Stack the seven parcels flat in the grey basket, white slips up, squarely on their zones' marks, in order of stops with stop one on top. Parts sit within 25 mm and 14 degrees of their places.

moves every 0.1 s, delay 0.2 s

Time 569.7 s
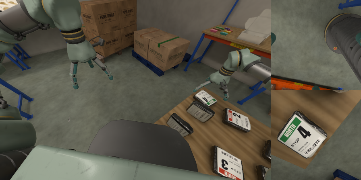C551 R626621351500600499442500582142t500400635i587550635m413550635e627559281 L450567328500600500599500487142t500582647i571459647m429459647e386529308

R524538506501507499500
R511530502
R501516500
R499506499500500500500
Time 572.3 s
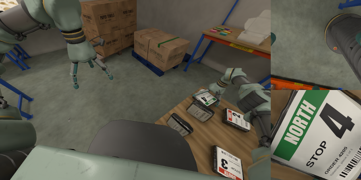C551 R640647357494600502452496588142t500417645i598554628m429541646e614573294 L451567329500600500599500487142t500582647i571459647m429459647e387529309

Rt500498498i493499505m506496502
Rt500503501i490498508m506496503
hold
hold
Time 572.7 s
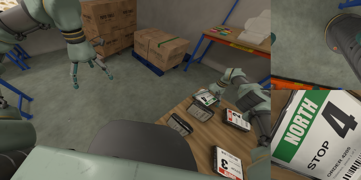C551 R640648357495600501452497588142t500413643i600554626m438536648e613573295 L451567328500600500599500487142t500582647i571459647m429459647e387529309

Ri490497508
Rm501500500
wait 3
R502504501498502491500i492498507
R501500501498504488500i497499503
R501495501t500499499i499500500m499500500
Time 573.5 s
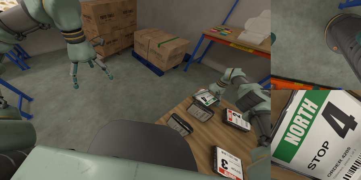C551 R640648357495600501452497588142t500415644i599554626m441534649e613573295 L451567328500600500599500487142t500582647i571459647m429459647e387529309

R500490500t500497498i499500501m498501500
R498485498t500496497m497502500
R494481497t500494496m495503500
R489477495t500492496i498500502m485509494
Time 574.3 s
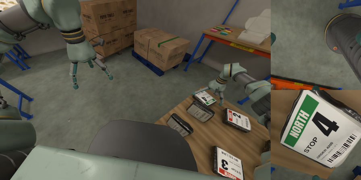C551 R636639356505600500455503589142t500404637i597554628m423544642e622567286 L450567328500600500599500487142t500582647i571459647m429459647e386529308

Ri494497504
Ri494497504
Ri494497504
Ri495497504
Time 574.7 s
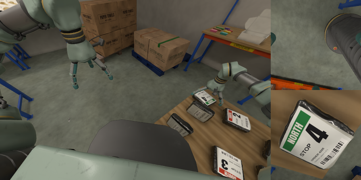C551 R632637354506600499455503589142t500402636i590552633m416549636e624566284 L450567328500600500599500487142t500582647i571459647m429459647e386529308

hold
R499501499500500502500i498499501
R499504500501501504500
R499512500501501504500
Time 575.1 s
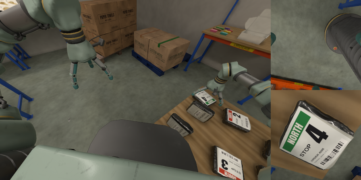C551 R632637354505600499455503589142t500402636i585549636m415549636e624566284 L450567328500600500599500487142t500582647i571459647m429459647e386529308

R500519499501501503500t500503503i497498503m503498503
R500520499500500502500t500511508i491494508m510495508
R500516499t500512508i490494508m510494508
Rt500512507i489494507m511494507
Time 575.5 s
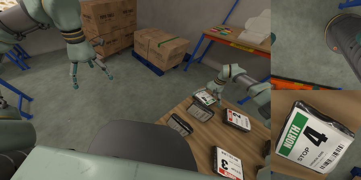C551 R632643354501600500456500590142t500406640i582547639m418547639e623570285 L450567328500600500599500487142t500582647i571459647m429459647e386529308

Rt500510504i489494504m511494504
R499499498t500507502i490494503m501500500
Rt500506500i491495501m498501499
Rt500498499i491495503m512493504
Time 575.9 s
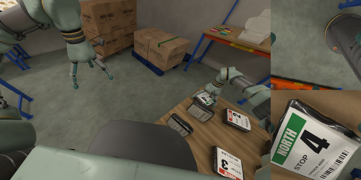C551 R632645354500600500456500590142t500420646i570540646m428542645e622571285 L450567328500600500599500487142t500582647i571459647m429459647e386529308

Rt500509503i477486506m531482507
Rt500523505i462477504m546475505
Rt500529506i455477503m547476504
Rt500529505i455480502
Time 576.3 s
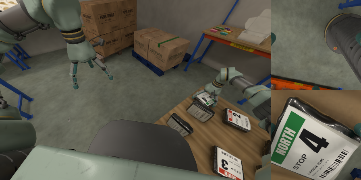C551 R632645354500600500456500590142t500419646i568536646m431538646e622571285 L450567328500600500599500487142t500582647i571459647m429459647e386529308

R499498499m545478503
R499490499m545477503
R499479499500499500500i455479502
R495463497500495500500
R490453493500489500500
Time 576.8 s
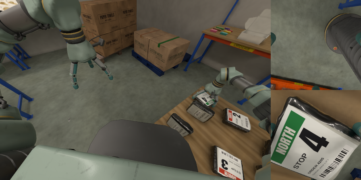C551 R631644354500600500456500590141t500421646i568537646m431538646e622570285 L450567328500600500599500487142t500582647i571459647m429459647e386529308

R485453490500482500500
R483461488500478500500
R482470488500477500500
R481475488500477500500
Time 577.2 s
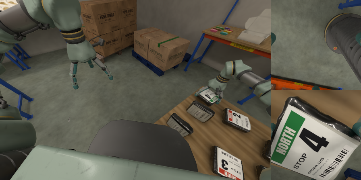C551 R628630352500600500443500582141t500421646i568537646m431538646e627562281 L450567328500600500599500487142t500582647i571459647m429459647e386529308

R481476488500476500500
R481476487500476500500
R481475488500476500500
R482476488500477500500
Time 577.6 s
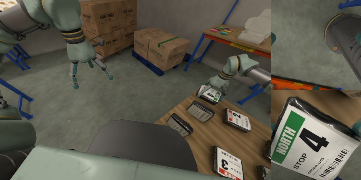C551 R622622348500600500422500563141t500421646i568537646m431538646e630557277 L450567328500600500599500487142t500582647i571459647m429459647e386529308

R482475488499477500500
R482475488500477500500
R481475487500476500500
R481476488500476500500
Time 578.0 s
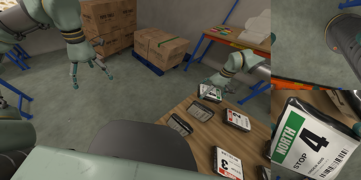C551 R615613343500600500406500535141t500421646i568537646m431538646e632553274 L450567328500600500599500487142t500582647i571459647m429459647e386529308

R481476488499476500500
R481476488499477500500
R481476488500477500500
R481475488500477500500t500529505i455480502m545477503
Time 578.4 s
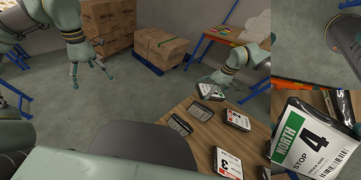C551 R609605339500600500400500506141t500421646i568537646m431538646e633548273 L450567328500600500599500487142t500582647i571459647m429459647e386529308

R482475488500477500500
R482475488500477500500
R481476488500476501500
R481476487500476500500
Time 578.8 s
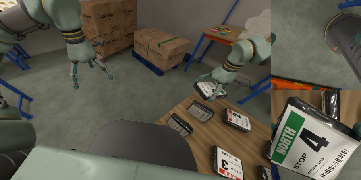C551 R603598336501600500402501481141t500421647i568537646m431538646e633543272 L450567328500600500599500487142t500582647i571459647m429459647e386529308

R481476487500476500500
R481476488500477500500
R481476488500477500500
R482476488500477500500
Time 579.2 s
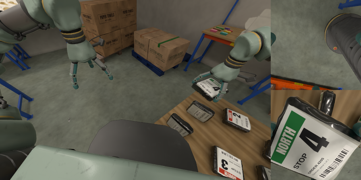C551 R596589331500600501413500450141t500421647i568537646m431538646e633539271 L450567328500600500599500487142t500582647i571459647m429459647e386529308

R482475488500476500500
R482475488500476500500
R481476488500477500500
R481476488500477500500
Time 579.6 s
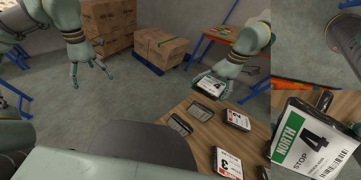C551 R590582327500600501431500427141t500421647i568537646m431538646e632534271 L450567328500600500599500487142t500582647i571459647m429459647e386529308

R482476488500477500500
R483477488500478500500
R486481490500482500500
R489486492500487500500
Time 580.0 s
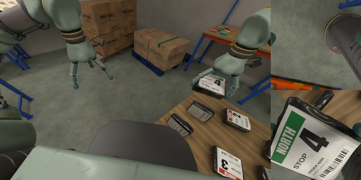C551 R584574323500600501454500411141t500421647i568537646m431538646e630529272 L451567328500600500599500487142t500582647i571459647m429459647e386529308

R494491495500492500500i455480502m545478503
hold
hold
hold
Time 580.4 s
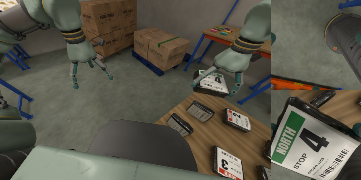C551 R581571321500600500466500406141t500421647i568537646m431538646e630526272 L451567328500600500599500487142t500582647i571459647m429459647e386529308

hold
hold
hold
R500499499
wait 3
B499499499
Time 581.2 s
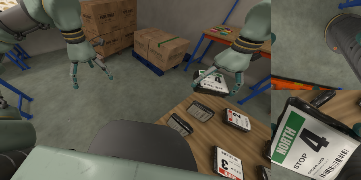C551 R581571321500600500466500406141t500421647i568537646m431538646e630526272 L451567328500600500599500487142t500582647i571459647m429459647e386529308

B495494493
B487485483
B476474469
B466464458
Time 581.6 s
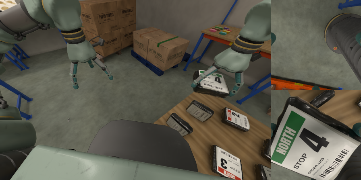C551 R581571321501600500466500406141t500421647i568537646m431538646e631526271 L451568328501600499599499487142t500582647i571459647m429459647e388529307

B459457448
B455452444
Ri455481502m544479503 B454451442
B456453445
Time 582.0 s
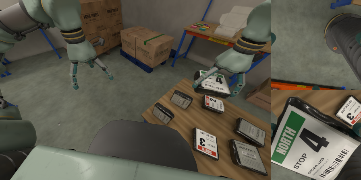C551 R581571321500600501466500406141t500421647i568537646m431538646e626527276 L451567327500600500599500487142t500582647i571459647m429459647e382528309

B461459450
B468466458
B477476470
B487487483
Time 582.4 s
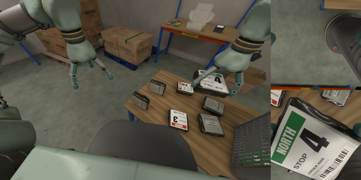C551 R581571322499600501466500406141t500421647i567538646m431539646e628526273 L450567328500600500599500487142t500582647i571459647m429459647e385529309

B495492492
B498486488
B496473477
B492459464
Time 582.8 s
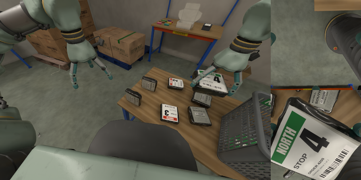C551 R581571322501600500466500406141t500421647i567538646m430539646e630526273 L450568329501600500599499487142t500582647i571459647m429459647e387529308

B488447455
B486439448
B485435445
B486436445
